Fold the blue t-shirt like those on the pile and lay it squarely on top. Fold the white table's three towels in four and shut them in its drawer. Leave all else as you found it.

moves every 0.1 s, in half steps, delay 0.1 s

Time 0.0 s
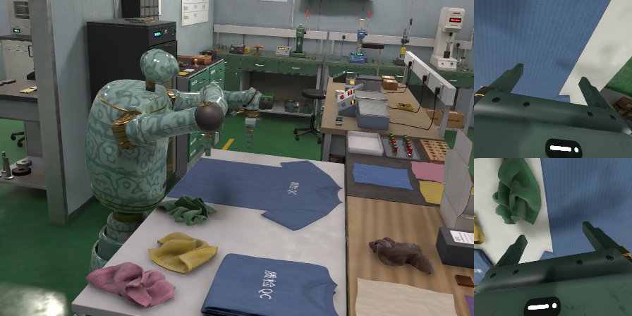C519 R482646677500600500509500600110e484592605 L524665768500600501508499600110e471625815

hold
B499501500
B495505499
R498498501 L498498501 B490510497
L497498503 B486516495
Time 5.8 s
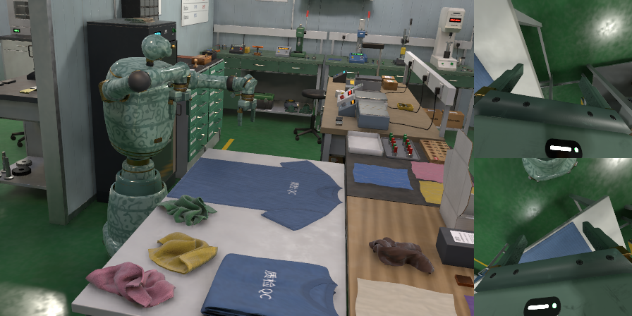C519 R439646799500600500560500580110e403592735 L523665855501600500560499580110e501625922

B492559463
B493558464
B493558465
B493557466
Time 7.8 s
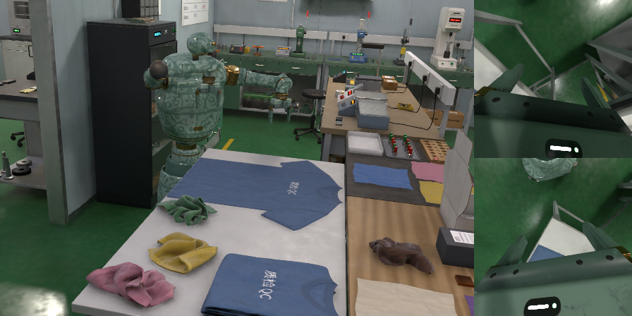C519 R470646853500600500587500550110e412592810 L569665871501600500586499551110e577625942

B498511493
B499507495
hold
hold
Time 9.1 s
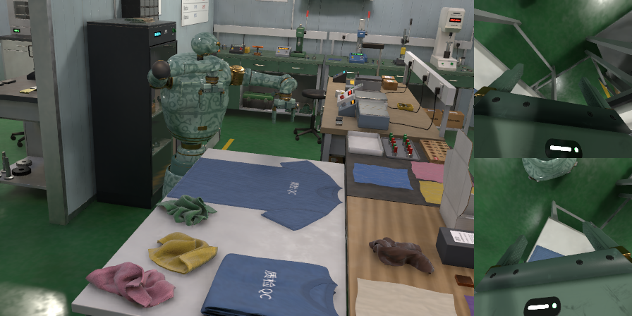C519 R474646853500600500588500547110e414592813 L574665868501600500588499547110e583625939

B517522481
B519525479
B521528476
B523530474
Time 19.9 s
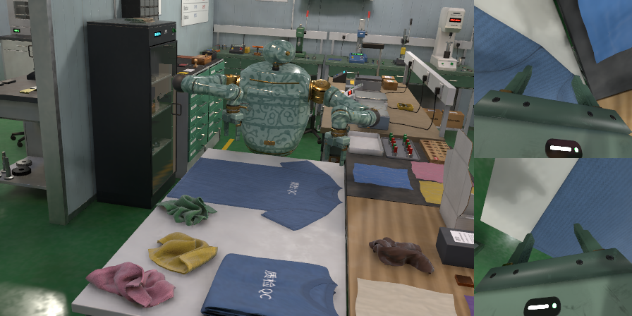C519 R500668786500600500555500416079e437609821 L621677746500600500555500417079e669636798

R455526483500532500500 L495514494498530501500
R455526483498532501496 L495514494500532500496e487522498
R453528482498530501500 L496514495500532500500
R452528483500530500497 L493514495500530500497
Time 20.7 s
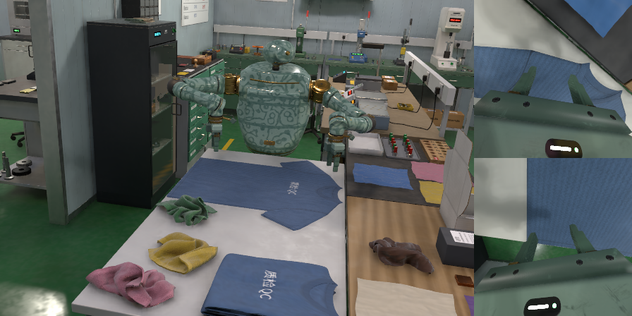C519 R481679780500600500516500401064e430615829 L618683743500600500516500401064e666642797

R453526482498532501500 L496514495500532500500
R453526482498530501496 L495514494500532500496
R453526482500530500500 L495514494500530500500
R456528485500530500500 L495516497500528500500
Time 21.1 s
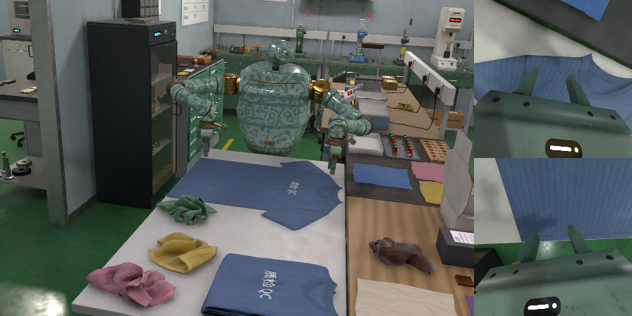C519 R471685776500600500493500400056e428618832 L618686742500600500493500400056e664645797

R467536489498522501500 L495526497500522500500
R481542493498512501500 L497536497500514500500
R492540496500506500500 L500538500e491530511
R500532500500502500500 L501530502
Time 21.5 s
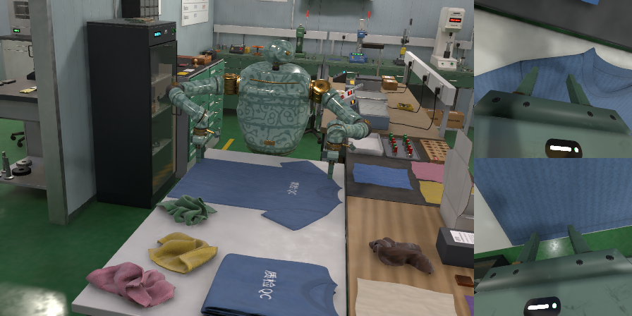C519 R465693774500600500479500402056e428622833 L617692741500600501479501402056e661649797

R501518502 L501518502
hold
hold
hold
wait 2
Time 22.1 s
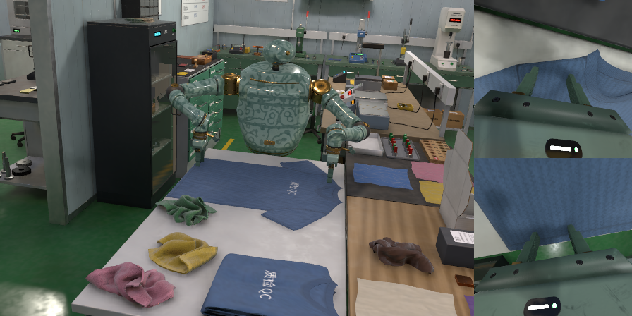C519 R465696773500600500479500402056e428624833 L617696741500600500479500402056e660652798

R500498503 L500498503
hold
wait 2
R500502500 L500502500
R500506500 L500504500
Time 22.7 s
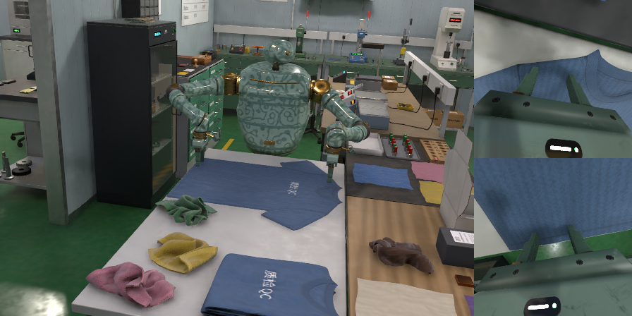C519 R465696774500600500479500402056e428624833 L617696742500600500479500402056e661652798

R501508502 L500506500
R501506502 L501508502
hold
R500500500500500500497 L498500501498500501497
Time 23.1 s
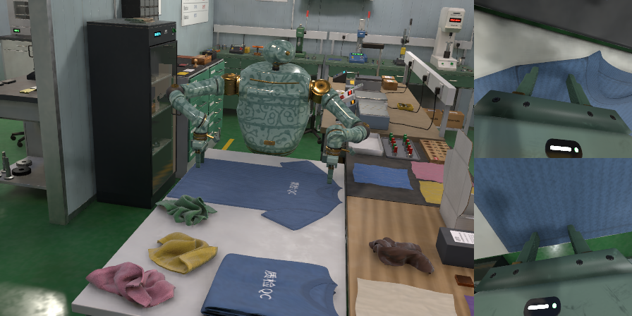C519 R465697774500600500479500402056e428624833 L617697742500600500479500402056e660653798

R500500500500500500509 L498500501500500500509
L500500500500500500500
hold
hold
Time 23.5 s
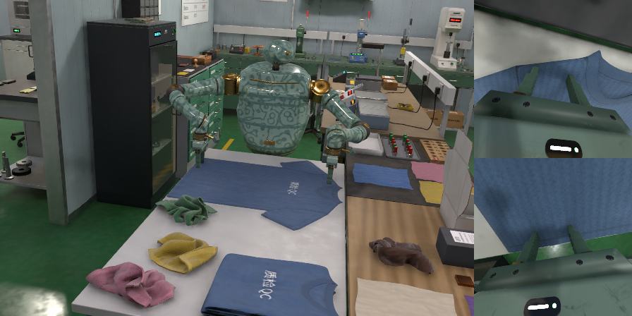C519 R465698774500600500479500402055e429624833 L617697741500600500479500402055e660653799

hold
R498502501 L501502502
R498504501 L501504502
hold
L500504500
hold
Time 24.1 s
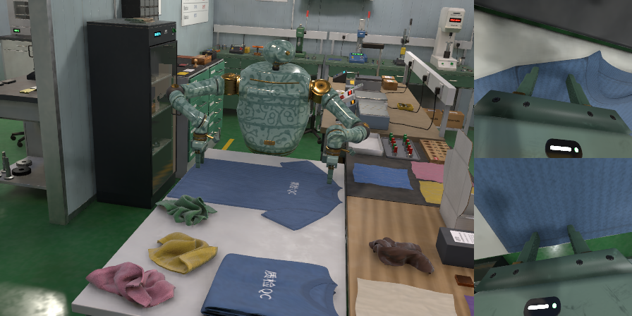C519 R465698774500600500479500402055e428624833 L617698742500600500479500402055e660653799

hold
hold
R501502502500500500493 L501504502500500500493
hold
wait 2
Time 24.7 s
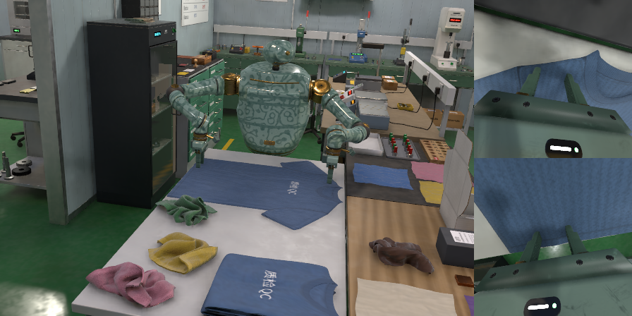C519 R465698774500600500479500402048e428625833 L617698742499600499479499402048e661653799

R500502500500500500496 L500504500502500499496
hold
hold
hold
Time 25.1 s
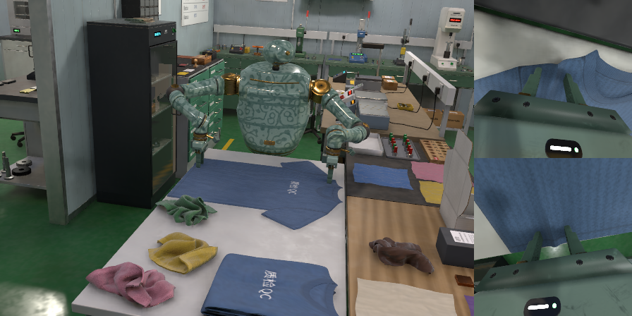C519 R465698774500600500479500402044e428625833 L617698742500600500479500402044e660653799

R500502500500500500495 L501504502500500500494
hold
hold
hold
R500502500500500500494 L500504500502500499495
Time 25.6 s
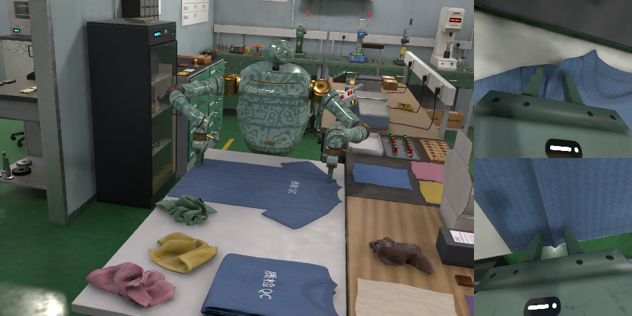C519 R465698774500600500479500402039e428625833 L617698742500600500479499402038e660653799

hold
hold
hold
R500502500500500500496 L500504503500500500495
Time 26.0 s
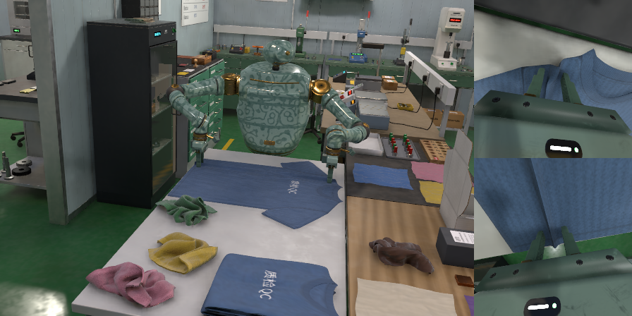C519 R465698774500600500479500402033e428625833 L617698741500600500479500402033e660653799

hold
hold
hold
R500502503500500500494 L500504500500500500495
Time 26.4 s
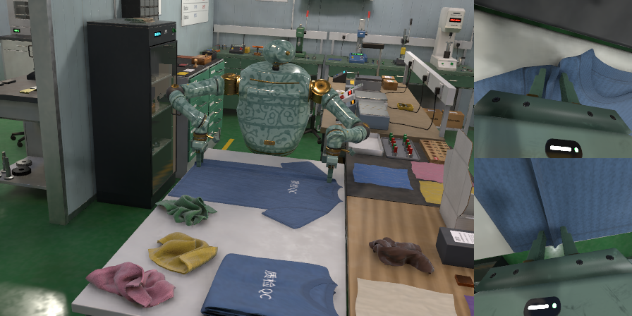C519 R465698774500600500479500402029e428625833 L617698742500600500479500402029e660653799

hold
hold
hold
R500502500501500502495 L501504502502500499495
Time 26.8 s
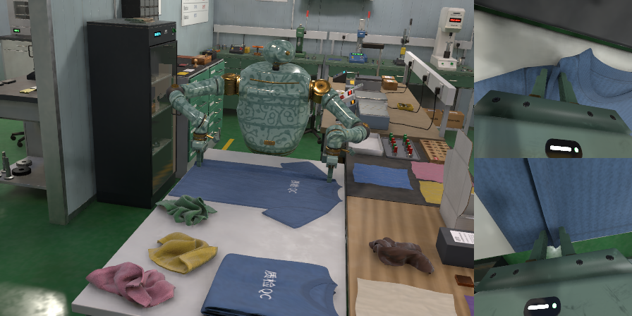C519 R465698774500600500479500402024e428625833 L617698742500600499479499402024e660653799

hold
R500504500500500500500
hold
R500502500500500500495 L500504500500500500495
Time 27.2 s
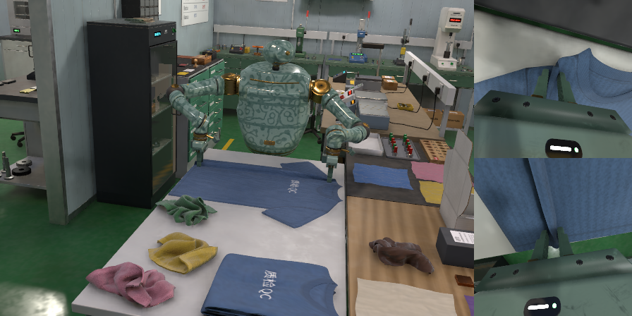C519 R465698774500600500479500402019e428625833 L617698742500600500479500402019e660653799

hold
hold
hold
R500504500500500500493 L501504502500500500493
R500504500500500500493 L501504502500500500493
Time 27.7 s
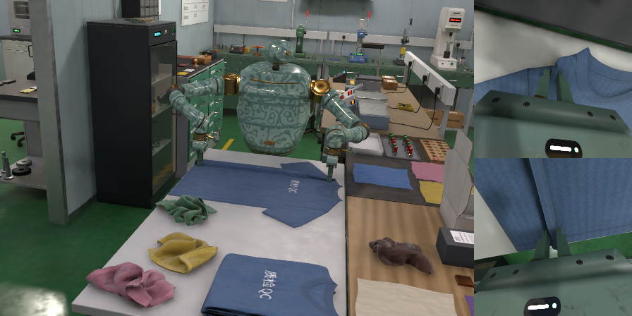C519 R465698774500600500479500402014e428625833 L617698742500600500479500402014e660653799

R500502500500500500495
hold
hold
hold
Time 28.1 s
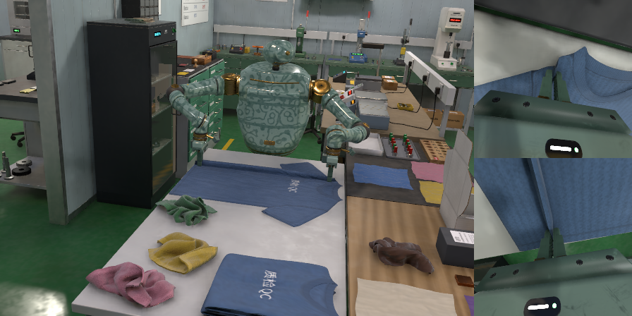C519 R465698774500600500479500402004e428625833 L617698742500600499479499402006e661653799

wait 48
R500494503 L500494500
R500482503 L500482500
R500464500 L500466500
R500450500498500501500 L501452502500500500495
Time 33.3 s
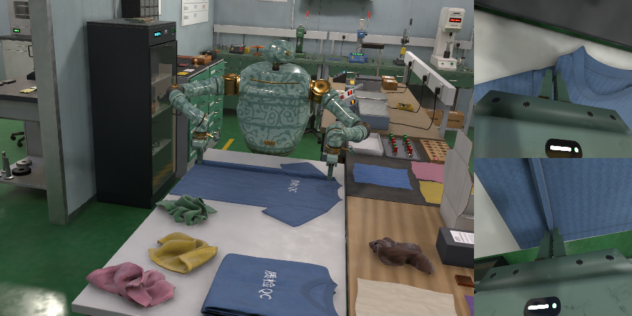C519 R465695774500600500479500402004e428624833 L617695741500600500479500402006e661652798

R499440498494500502500 L500440497493500501500
R499434496488500502500 L500434494488500502500
R496430493486500502500 L500430494487500503500
R496428493484500503500 L499430493485500504500
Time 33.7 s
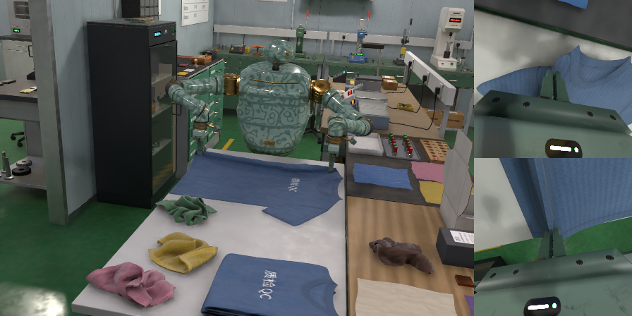C519 R465683773499600494479494402004e427619835 L617683741499600494479494402004e663646797

R496430493485500504500 L499430493484500503500e510476497
R499430493485500504500 L499430493484500503500e507480496
R498430494487500503500 L499430493486500502500
R498430494486500502500 L501428492486500502500
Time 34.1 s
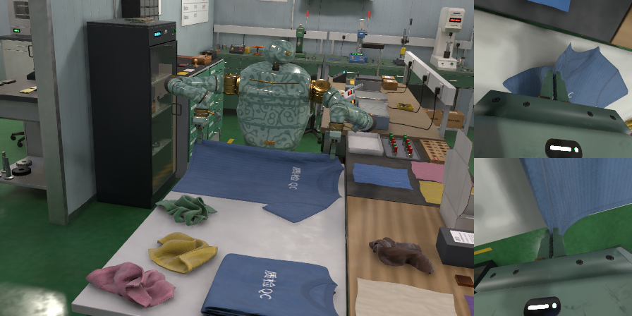C519 R465668771496599484480483404004e425614839 L616668739496599483479483404004e666641796

R498430494484500503500 L499428493484498503500
R496430493484500503500 L499430493485500504500
R496428493485500504500 L499430493485500504500
R499428493485500504500 L499430493484500503500
